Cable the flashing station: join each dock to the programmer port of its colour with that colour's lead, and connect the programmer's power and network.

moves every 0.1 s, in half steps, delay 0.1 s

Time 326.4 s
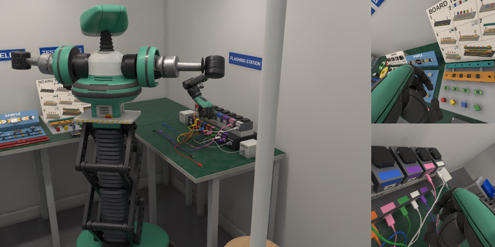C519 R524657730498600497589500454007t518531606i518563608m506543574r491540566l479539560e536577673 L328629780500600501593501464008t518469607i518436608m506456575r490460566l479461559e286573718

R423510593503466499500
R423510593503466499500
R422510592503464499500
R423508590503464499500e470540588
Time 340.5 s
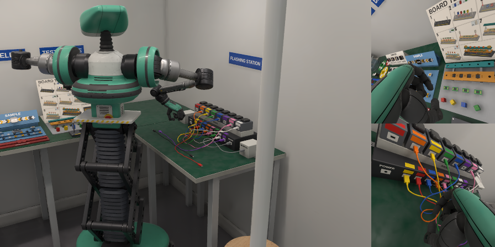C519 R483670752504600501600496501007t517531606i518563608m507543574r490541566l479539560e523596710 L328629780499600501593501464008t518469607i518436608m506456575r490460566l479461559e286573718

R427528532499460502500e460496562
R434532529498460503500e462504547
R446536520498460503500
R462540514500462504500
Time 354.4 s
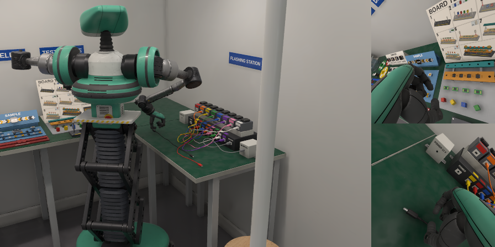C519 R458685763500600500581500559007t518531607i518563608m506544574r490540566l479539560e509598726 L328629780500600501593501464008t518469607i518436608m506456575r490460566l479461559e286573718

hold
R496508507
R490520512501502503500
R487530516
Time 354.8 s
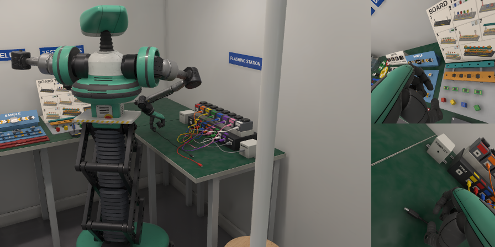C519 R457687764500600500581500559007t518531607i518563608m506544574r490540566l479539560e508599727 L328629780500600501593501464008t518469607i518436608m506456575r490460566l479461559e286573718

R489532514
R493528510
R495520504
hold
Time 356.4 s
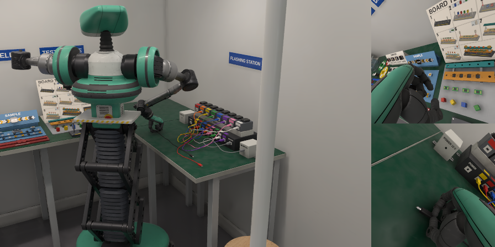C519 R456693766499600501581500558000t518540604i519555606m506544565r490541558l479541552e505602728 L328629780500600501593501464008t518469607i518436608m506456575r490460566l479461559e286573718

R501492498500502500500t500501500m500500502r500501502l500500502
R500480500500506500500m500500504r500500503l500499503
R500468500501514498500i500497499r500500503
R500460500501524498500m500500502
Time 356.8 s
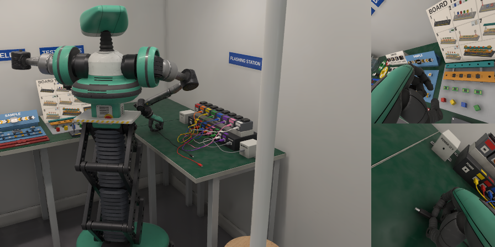C519 R456689766500600501584500555000t518540605i519555607m506544568r490541561l478540555e505601729 L328629780500600501593501464008t518469607i518436608m506456575r490460566l479461559e286573718

R501456498500532500500t500502499
R503454499500538500500t500503499i500497499
R506456502501540498500t501504498i501496498r500500499e492486512
R514462504501542498500t501505498i501495498m500500499l501500499e493478515
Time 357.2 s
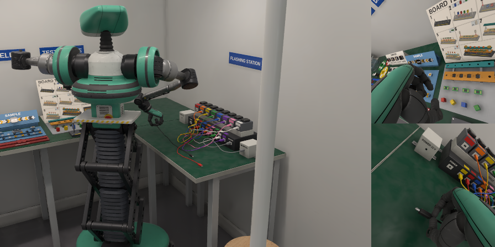C519 R456680766500600502595499532000t518540605i519555607m506544569r490541562l478540556e504599730 L328629780500600501593501464008t518469607i518436608m506456575r490460566l479461559e286573718

R523468508503542499500e499480509
R534474510502542501500t500506497i501494497r500500499e508482503
R537476512502540501500t500507496i501493496m500500499r500501498l500501499e508476503
R540478512501540498500m500501498e507472504
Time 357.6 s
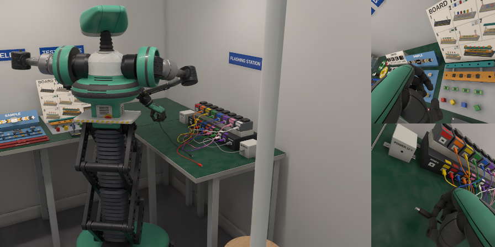C519 R462675768500600503600499503000t518540606i519555607m506544568r490541560l479540554e505595731 L328629780500600501593501464008t518469607i518436608m506456575r490460566l479461559e286573718

R542478513501540498500t501508496i502492496r500501498l500501498e506468506
R542480513500542500500t501509495i502491495m500501498e507470504
R539478513500542500500e508468503
R539476513501542498500t501510494i501490494m500500498r500501498l500500499e507476500
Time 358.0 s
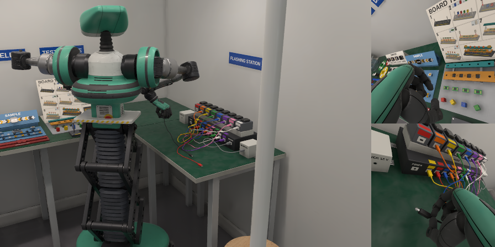C519 R471670771502600503597499474000t518540606i521554608m506545565r490542558l478541553e507588732 L328629780500600501593501464008t518469607i518436608m506456575r490460566l479461559e286573718

R540478512503540499500e508476498
R540478512503540499500e508474498
R542478513501540498500e509480497
R539478513500542500500e512488493
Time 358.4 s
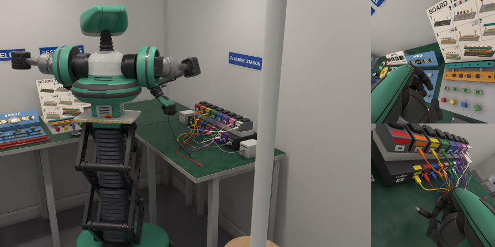C519 R479666773504600504585499448000t517540606i519554608m506545564r490543557l478541552e508584731 L328629780500600501593501464008t518469607i518436608m506456575r490460566l479461559e286573718

R539478513502542501500t501511494m500500499r499500499l500501499e512486493
R540476512503542499500e507478497
R540480512501540498500e504482498
R537488512501536498500
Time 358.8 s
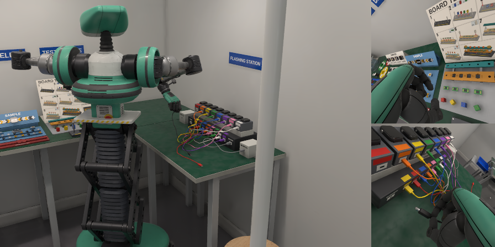C519 R488661776505600504564500423000t517540606i519555608m506545563r489543556l478542551e510581730 L328629780500600501593501464008t518469607i518436608m506456575r490460566l479461559e286573718

R531502511500532500500
R523528508502524501500
R514554504502516501500
R509572504t502512493i503488493
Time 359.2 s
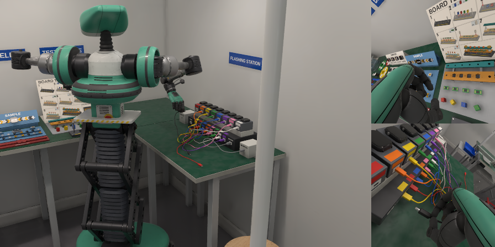C519 R492668777505600504551500414000t517540606i519555608m506545563r489543556l478542551e509584731 L328629780500600501593501464008t518469607i518436608m506456575r490460566l479461559e286573718

R508578503t502513492i503487492
R510572507t502516490i503485490
R515558510t503518488i504483488
R515540510t503520486i504481486
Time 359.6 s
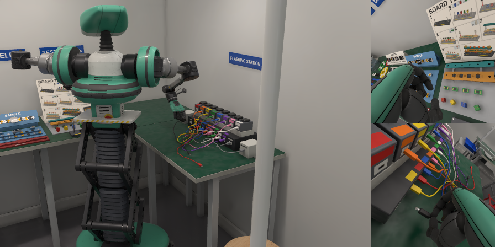C519 R495681779505600504551500414000t517540606i519555608m506545563r489543556l478542551e505591733 L328629780500600501593501464008t518469607i518436608m506456575r490460566l479461559e286573718

R512524508
R505510503t504521485i505480485
hold
Rt504522484i505479484
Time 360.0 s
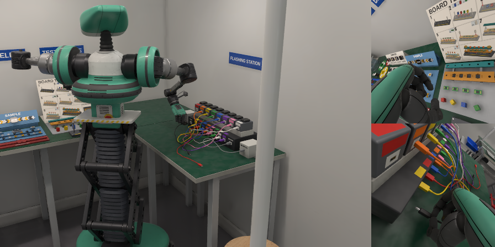C519 R496684779505600504551501414000t517541606i519555608m506545563r489543556l478542551e503593733 L328629780500600501593501464008t518469607i518436608m506456575r490460566l479461559e286573718

hold
hold
hold
hold
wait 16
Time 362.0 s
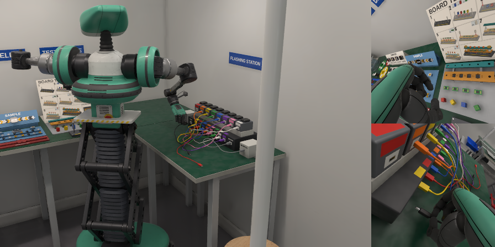C519 R496684779505600504551501414000t517541606i519555608m506545563r489543556l478542551e503593733 L328629780500600501593501464008t518469607i518436608m506456575r490460566l479461559e286573718

hold
hold
hold
hold
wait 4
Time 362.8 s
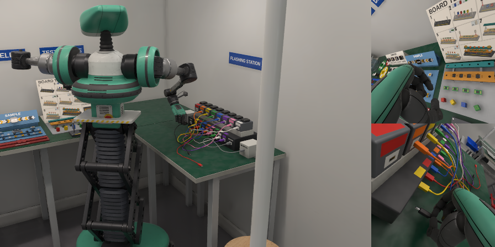C519 R496684779505600504551501414000t517541606i519555608m506545563r489543556l478542551e503593733 L328629780500600501593501464008t518469607i518436608m506456575r490460566l479461559e286573718

hold
hold
hold
hold
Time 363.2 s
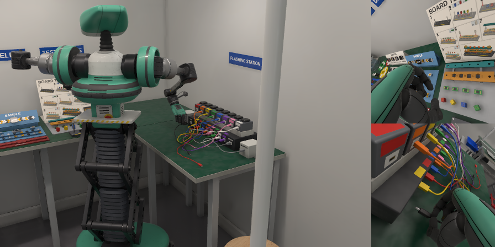C519 R496684779505600504551501414000t517541606i519555608m506545563r489543556l478542551e503593733 L328629780500600501593501464008t518469607i518436608m506456575r490460566l479461559e286573718

hold
hold
hold
hold
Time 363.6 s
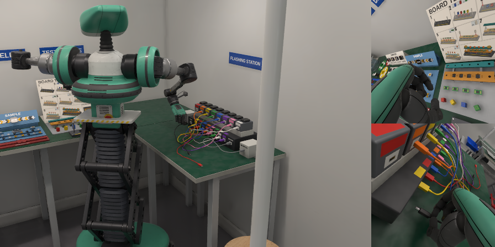C519 R496684779505600504551501414000t517541606i519555608m506545563r489543556l478542551e503593733 L328629780500600501593501464008t518469607i518436608m506456575r490460566l479461559e286573718

hold
hold
hold
hold
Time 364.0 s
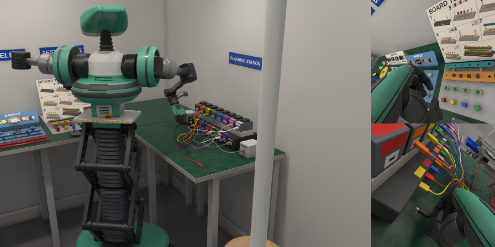C519 R496684779505600504551501414000t517541606i519555608m506545563r489543556l478542551e503593733 L328629780500600501593501464008t518469607i518436608m506456575r490460566l479461559e286573718

hold
hold
hold
hold
hold
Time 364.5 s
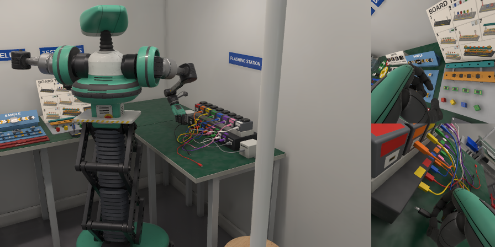C519 R496684779505600504551501414000t517541606i519555608m506545563r489543556l478542551e503593733 L328629780500600501593501464008t518469607i518436608m506456575r490460566l479461559e286573718

hold
hold
hold
hold
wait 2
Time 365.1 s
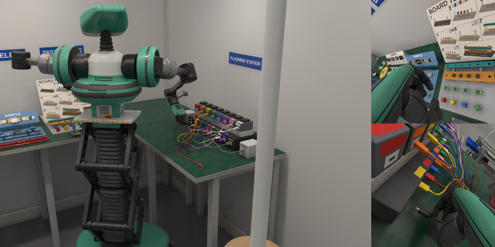C519 R496684779505600504551501414000t517541606i519555608m506545563r489543556l478542551e503593733 L328629780500600501593501464008t518469607i518436608m506456575r490460566l479461559e286573718

hold
hold
hold
hold
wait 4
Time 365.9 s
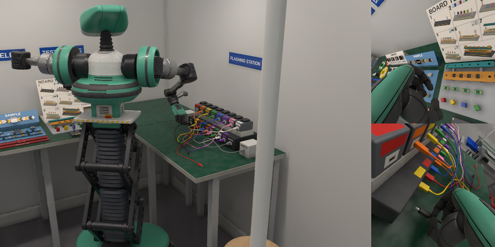C519 R496684779505600504551501414000t517541606i519555608m506545563r489543556l478542551e503593733 L328629780500600501593501464008t518469607i518436608m506456575r490460566l479461559e286573718

hold
hold
hold
hold
hold
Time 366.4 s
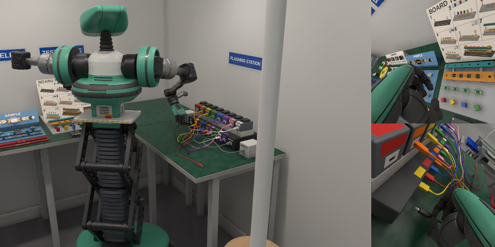C519 R496684779505600504551501414000t517541606i519555608m506545563r489543556l478542551e503593733 L328629780500600501593501464008t518469607i518436608m506456575r490460566l479461559e286573718

hold
hold
hold
hold
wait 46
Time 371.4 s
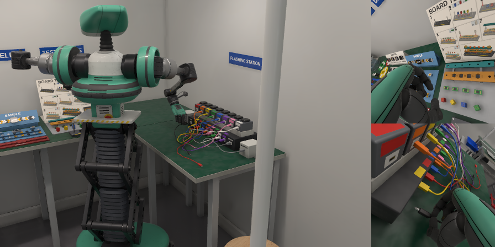C519 R496684779505600504551501414000t517541606i519555609m506545563r489543556l478542551e503593733 L328629780500600501593501464008t518469607i518436608m506456575r490460566l479461559e286573718

hold
hold
hold
hold
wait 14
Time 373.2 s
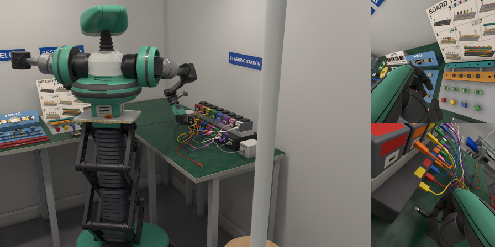C519 R496684779505600504551501414000t517541606i519555609m506545563r489543556l478542551e503593733 L328629780500600501593501464008t518469607i518436608m506456575r490460566l479461559e286573718

hold
hold
hold
hold
hold
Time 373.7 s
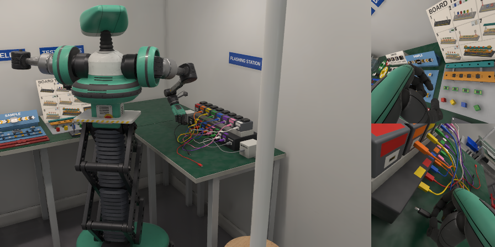C519 R496684779505600504551501414000t517541606i519555609m506545563r489543556l478542551e503593733 L328629780500600501593501464008t518469607i518436608m506456575r490460566l479461559e286573718

hold
hold
hold
hold
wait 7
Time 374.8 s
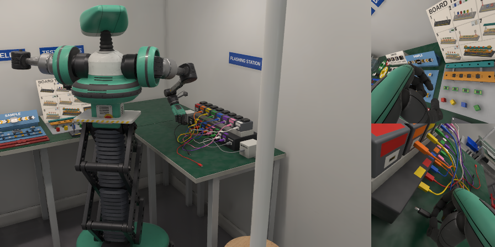C519 R496684779505600504551501414000t517541606i519555609m506545563r489543556l478542551e503593733 L328629780500600501593501464008t518469607i518436608m506456575r490460566l479461559e286573718

hold
hold
hold
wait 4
R503498502501500498500
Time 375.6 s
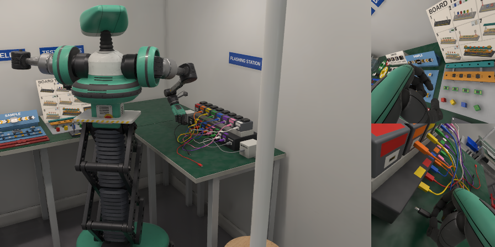C519 R496684779505600504551501414000t517541606i519555609m506545563r489543556l478542551e503593733 L328629780500600501593501464008t518469607i518436608m506456575r490460566l479461559e286573718

R506498506500502496500
R508498510
R511500509502500497500
R511500509
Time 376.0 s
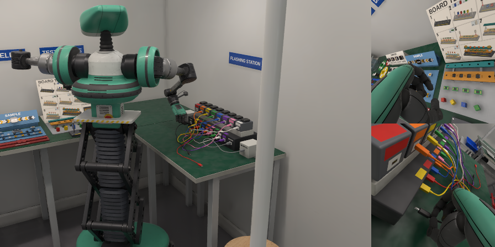C519 R497684781507600504551500414000t517541606i519555609m506545563r489543556l478542551e502593734 L328629780500600501593501464008t518469607i518436608m506456575r490460566l479461559e286573718

R512498508501500498500
R510498507
R511500505
R508500505
